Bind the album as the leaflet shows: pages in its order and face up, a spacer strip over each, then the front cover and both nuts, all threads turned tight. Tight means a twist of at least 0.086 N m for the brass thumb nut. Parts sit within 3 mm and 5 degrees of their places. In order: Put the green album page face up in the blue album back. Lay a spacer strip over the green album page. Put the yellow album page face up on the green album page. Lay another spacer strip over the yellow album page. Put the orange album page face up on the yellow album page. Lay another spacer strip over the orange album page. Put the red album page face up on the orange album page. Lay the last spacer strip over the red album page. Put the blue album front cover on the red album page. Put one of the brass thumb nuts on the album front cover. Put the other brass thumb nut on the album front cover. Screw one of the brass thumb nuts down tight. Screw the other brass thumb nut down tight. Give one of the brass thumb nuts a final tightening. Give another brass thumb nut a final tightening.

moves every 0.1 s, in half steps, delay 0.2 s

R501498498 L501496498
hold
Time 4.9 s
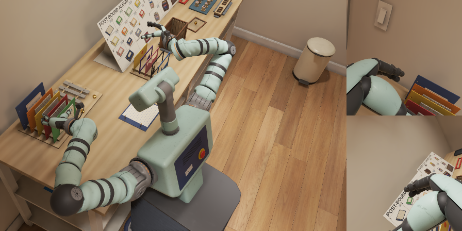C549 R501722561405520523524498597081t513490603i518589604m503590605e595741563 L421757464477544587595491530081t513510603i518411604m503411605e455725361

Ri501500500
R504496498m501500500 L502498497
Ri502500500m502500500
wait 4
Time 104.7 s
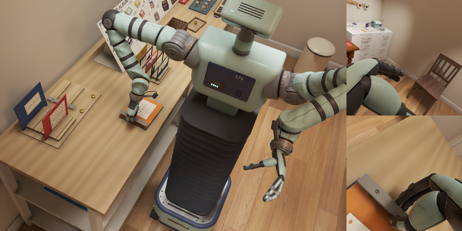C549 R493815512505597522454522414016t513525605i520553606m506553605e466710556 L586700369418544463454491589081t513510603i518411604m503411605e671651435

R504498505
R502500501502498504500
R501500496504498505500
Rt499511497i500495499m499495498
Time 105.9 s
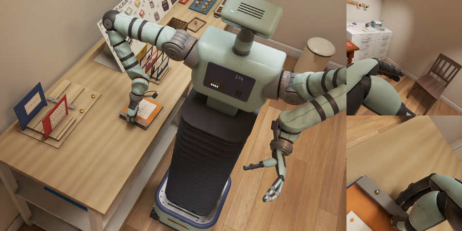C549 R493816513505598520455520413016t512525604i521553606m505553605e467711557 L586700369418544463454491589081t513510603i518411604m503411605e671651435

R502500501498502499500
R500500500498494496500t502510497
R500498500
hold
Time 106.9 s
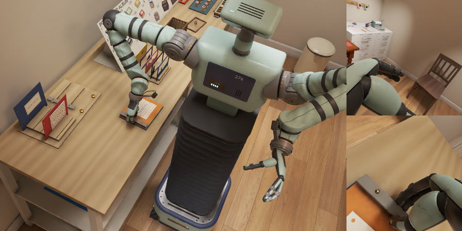C549 R493816513507598518454520413016t513525604i521553606m505553605e467711557 L586700369418544463454491589081t513510603i518411604m503411605e671651435

hold
R503498500492500504500
R503500502487500507500
R505502504484500508500
R502502504484500508500
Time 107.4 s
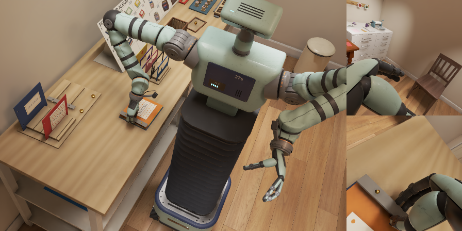C549 R493816513505599514454515413016t513524604i521553606m505553605e467711558 L586700369418544463455491589081t513510603i518411604m503411605e671651435

R502502504484500508500
R503502502484500508500t500508498i499496499m500496499
R503500502491500506500t500503500i500499500m500499500
R502498501t500499500i500501500m500501500
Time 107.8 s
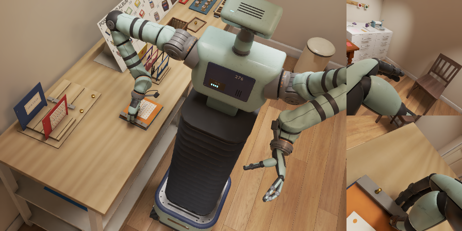C549 R493818513499600502453502412016t513525604i521553606m505553605e469714562 L586700369418544463455491589081t513510603i518411604m503411605e671651435

Rt500499500i500501500m500501500
Rt500498500i500502500m500502500
Rt500498500i500503500m500503500
Rt500495500i500507500m500506500
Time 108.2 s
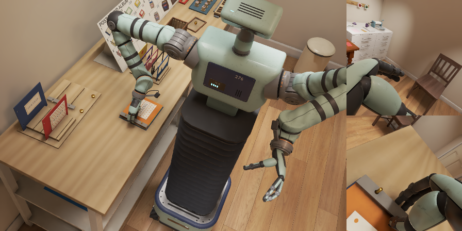C549 R493818513498600500453499412019t512523605i521554606m505554606e470716563 L586700369418544463454491589081t513510603i518411604m503411605e671651435

Rt500496500
Ri500504499m500503499
hold
hold
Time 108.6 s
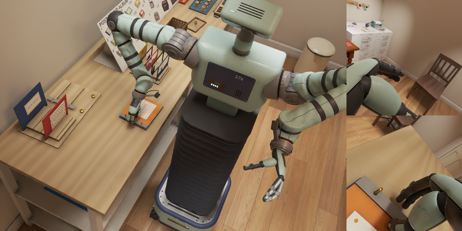C549 R493818513498600500453499412029t512519605i521560606m505560606e470716563 L586700369418544463454491589081t513510603i518411604m503411605e671651435

Ri499500500
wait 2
R502466501
R497434500t500503500i500497500m500498500
R476428495t501505499i500499500m500499500
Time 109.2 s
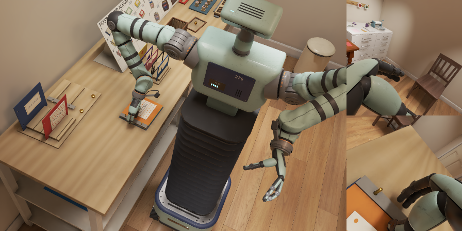C549 R493817513498600500453499412030t512518605i520561605m505560605e470716563 L586700369418544463454491589081t513510603i518411604m503411605e671651435

R453432489501502498500t501508498i500497499m500497499
R428438492510510490500t500504500i500496500m500496500
R408446498523520480500t500501500i500499500m500499500
R403452511536532470500t500504500i500498500m500499500
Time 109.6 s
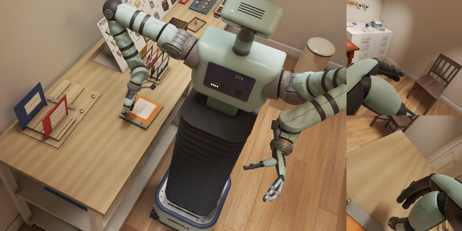C549 R486802512500600502452501412022t513524604i520558605m505558604e467698557 L586700369418544462454491589081t513510603i518411604m503411605e671651435

R406454521540540460500t500500501i500498500m500498500
R403460529528546453500t500502500i500498500m500499500
R397470539509552452500t500499500
R399488553484552458500t500502499e492536544
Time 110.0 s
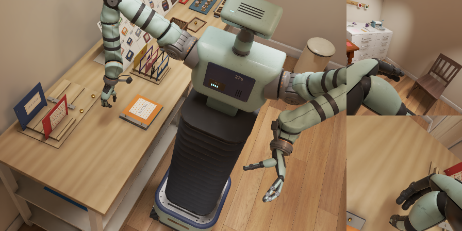C549 R465792516529593523437536432017t513525604i520555605m505556605e471673541 L586700368418544463454491589081t513510603i518411604m503411605e671651435

R410506555460550470500t500499500i500499500m500499500e485564562
R426514544447550484500
R439516534445552496500
R447514523448554505500
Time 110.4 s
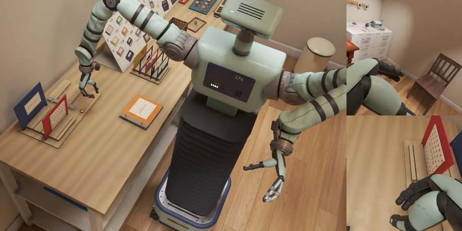C549 R444790526558581489426546451016t513526604i520554605m505555605e470679548 L586700369418544463455491589081t513510603i518411604m503411605e671651435

R456512514451558511500
R464512510455560513500
R467512507458560516500
R471512505459560517500
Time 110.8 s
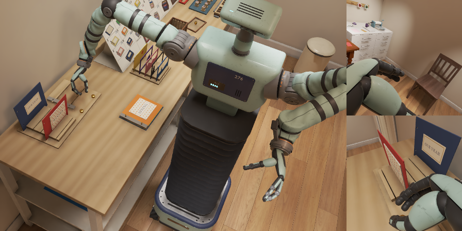C549 R430793528535566433406524475017t513525604i520554605m505554605e467695554 L586700369418544463455491589081t513510603i518411604m503411605e672651435

R474512501461560518500
R475512496462560516500
R479512494463558515500
R484510495470550512500
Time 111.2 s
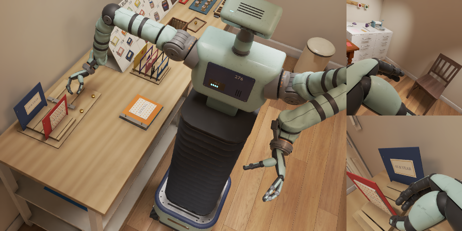C549 R422794528497547412401510509017t513525604i520554605m505554605e467703557 L586700369418544463455491589081t513510603i518411604m503411605e671651435

R489508494477538510500
R498506496486522505500
R503502500
hold
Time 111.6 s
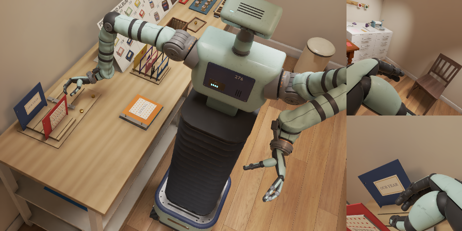C549 R416796527463527411408506539017t513525604i520554605m505554605e467714558 L586700369418544463454491589081t513510603i518411604m503411605e671651435

hold
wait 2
R504496498
hold
hold
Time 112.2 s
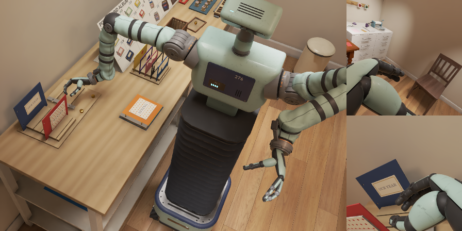C549 R417796527462526411409506541017t513525604i520554605m505554605e467715558 L586700369418544463454491589081t513510603i518411604m503411605e671651435

hold
R504500475505498514500
R503506450509496524500
R495510444507498520500
R487512447
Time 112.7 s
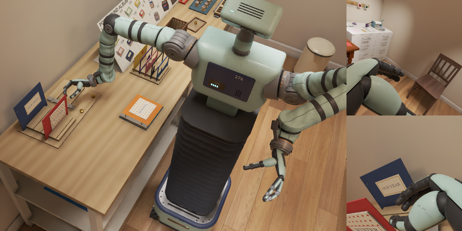C549 R417797523461526411408499540017t513525604i520554605m505554605e467716558 L586700369418544463454491589081t513510603i518411604m503411605e671651435

R484510452500500503500
R485508461
R491502478
hold
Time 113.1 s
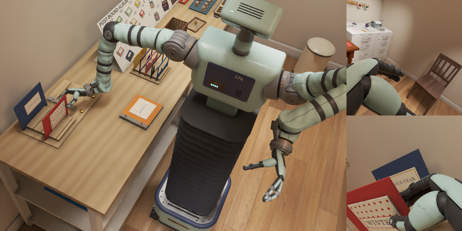C549 R413800512460525412408492539017t513525604i520554605m505554605e467723555 L586700369418544463454491589081t513510603i518411604m503411605e671651435

hold
Rt500502500i500498500m500498500
R503496500t500504500i500496500m500496500
hold
Rt500504500i500496500m500496500
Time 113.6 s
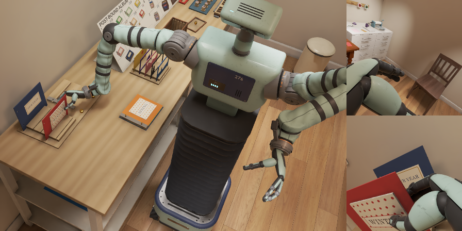C549 R412800510460525412408492539016t513525604i520554605m505554605e467725554 L586700369418544463454491589081t513510603i518411604m503411605e671651435

Rt500504500i500496500m500496500
Ri500496500
Rt500504500i500495500m500496500
Rt500504500i500495500m500496500
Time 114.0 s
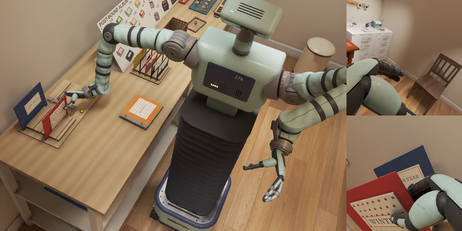C549 R412801510460525412408492539007t513530604i520549605m505549605e467725554 L586700369418544463454491589081t513510603i518411604m503411605e671651435

Rt500499500i500498500m500496500
Rt500501499m500499500
Rt500506498i499497499
Rt501511496i499496498m500498498
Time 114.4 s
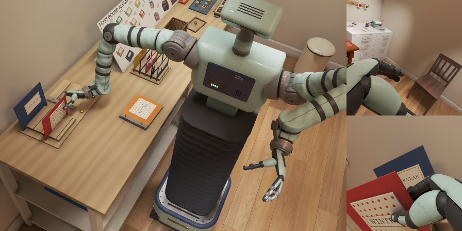C549 R412800510460525412408492539002t513531605i520545606m505546605e467725554 L586700369418544463454491589081t513510603i518411604m503411605e671651435

R502492501t501512497i499495498m500497498
R504478501t501510497
R506462499
R506456499i499494498
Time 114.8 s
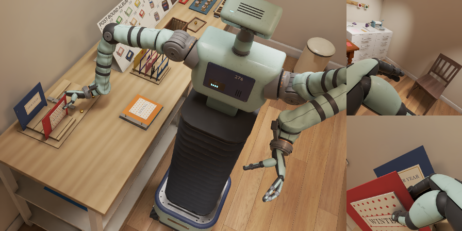C549 R412800510460525412408492539001t513532604i520545605m506545605e467724554 L586700369418544463454491589081t513510603i518411604m503411605e671651435

R506460499
R504474498
hold
hold
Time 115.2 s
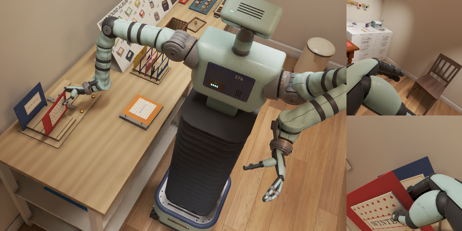C549 R413792510460526412408492539000t513532604i520545606m506546605e466716555 L586700369418544463454491589081t513510603i518411604m503411605e671651435

R502496501
hold
hold
hold
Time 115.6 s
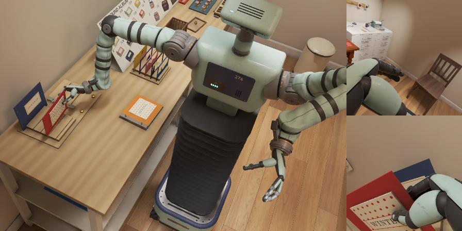C549 R413792510460525412408492539000t513532604i520545606m506546605e466716555 L586700369418544463454491589081t513510603i518411604m503411605e671651435

R503496502
hold
hold
hold
R529484505
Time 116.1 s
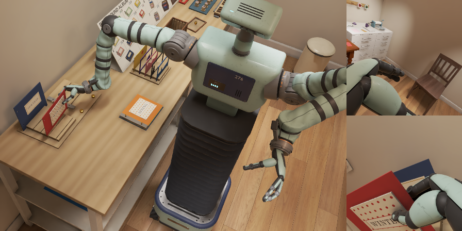C549 R413792510460525412408492539000t513532604i520545606m506546605e466716555 L586700369418544463454491589081t513510603i518411604m503411605e671651435

R561472509498500499500
R582470515496502489500
R593472521491504478500
R599478525482508464500
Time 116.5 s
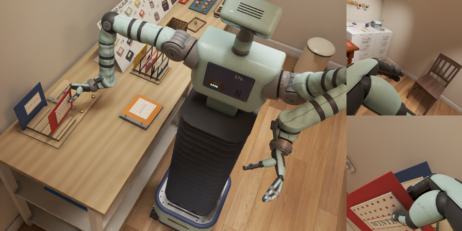C549 R424788512460526412409496540000t513532604i520545606m506546605e466709556 L586700369418544463454491589081t513510603i518411604m503411605e671651435

R601486529475512448500
R600494534475512438500
R597502534478510433500
R599506535482506431500
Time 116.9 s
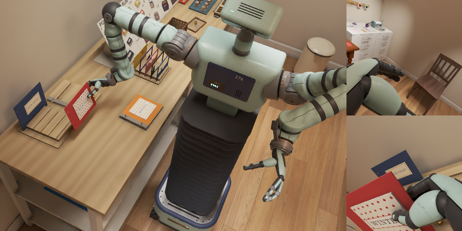C549 R443785517462526411416529545000t513532604i520545606m506546605e467701556 L586700369418544463454491589081t513510603i518411604m503411605e671651435

R600510537485504431500
R599514538487504432500
R601516539487502435500
R601520539485502441500
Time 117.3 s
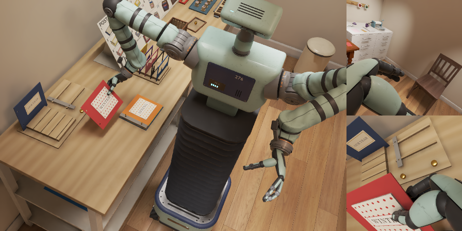C549 R465787524471531409445572542000t513532604i520545606m506546605e468692555 L586700369418544463454491589081t513510603i518411604m503411605e671651435

R599522538485506448500
R596522539486508456500
R594524539486508462500
R590524537486510469500
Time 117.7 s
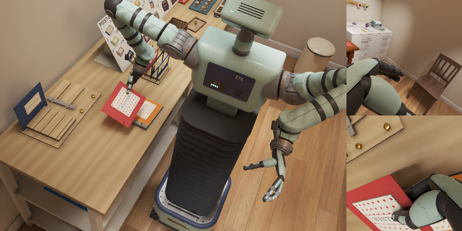C549 R487792532480530407481592534000t513532604i520545606m506546605e469693558 L586700369418544463455491589081t513510603i518411604m503411605e671651435

R587524534485510473500
R572520528489510479500
R554514521492508484500
R530506510497502490500
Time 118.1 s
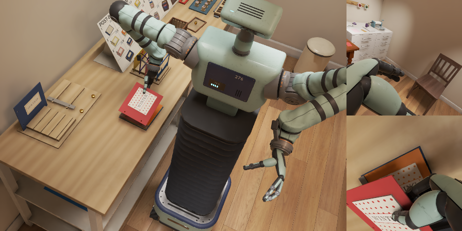C549 R506798540478523405505597523000t513532604i520545606m506546605e473706567 L586700369418544463455491589081t513510603i518411604m503411605e671651435

Rt502509497m499495498
R501496498
R500496500500500500500
hold
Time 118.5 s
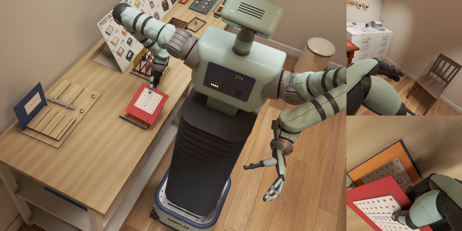C549 R511799542477523405511597521000t513532604i520545606m506546605e475711571 L586700369418544463454491589081t513510603i518411604m503411605e671651435

R500498500
R483502502498502496500t502508497i499495498m500497498
R468506503496502492500i499496498
R468512503496502492500t502507498m500497499
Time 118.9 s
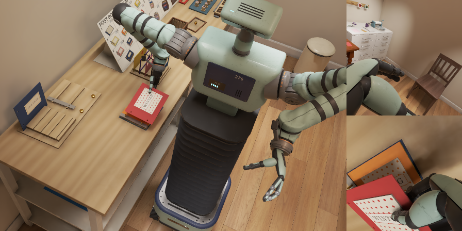C549 R510800542477522405512597520001t513532604i520545605m505545605e475711571 L586700369418544463454491589081t513510603i518411604m503411605e671651435

R476514502496502495500m500498499
R487508500
Ri499497499
Rt501507498
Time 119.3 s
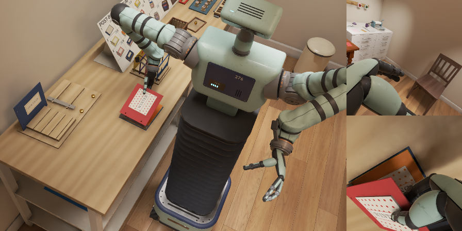C549 R504803543477520405517597517001t514531605i520545605m506546605e474710569 L586700369418544463455491589081t513510603i518411604m503411605e671651435

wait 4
R500498500
hold
hold
R503500500492500504500
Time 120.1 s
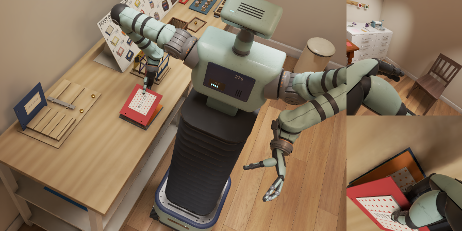C549 R504803543477521405517597517001t513532605i520545605m506546605e474710569 L586700369418544463454491589081t513510603i518411604m503411605e671651435

R504504498485500506500
R503502500489500504500
hold
hold
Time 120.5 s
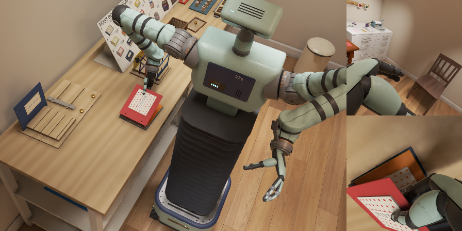C549 R504803542476515404514598512001t513532605i520545605m506546604e475713571 L586700369418544463455491589081t513510603i518411604m503411605e671651435

hold
R502502497496500502500
R502506497492498504500
R500504500493500502500
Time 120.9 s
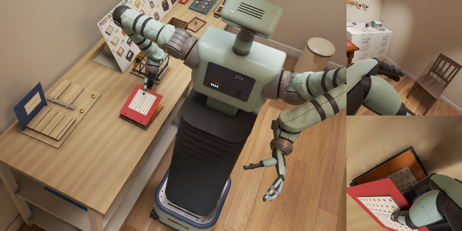C549 R504804543476513404514599510001t513532605i520545605m506546604e475714571 L586700369418544463454491589081t513510603i518411604m503411605e671651435

hold
R501500498500500500500
R501502498
R501502498504500498500
